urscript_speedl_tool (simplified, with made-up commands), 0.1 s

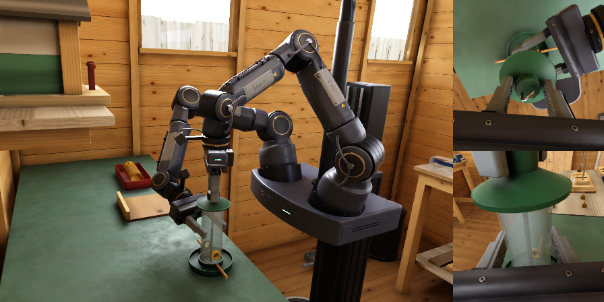R -15 444 808, 67 24 -70, -72 0 -69, 57. L -17 345 811, 0 100 0, -14 0 99, 43. Base. Camera 550, 1 28 96, 100 -5 0

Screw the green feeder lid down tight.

right: speedl(in_tool([0.000, 0.000, 0.000, 0.00, 0.00, 0.00]), a=5)
right: rq_move(134)
left: speedl(in_tool([0.000, 0.000, 0.000, 0.00, 0.00, 0.00]), a=5)
left: rq_move(248)
set_base([0.000, 0.000, 0.00])
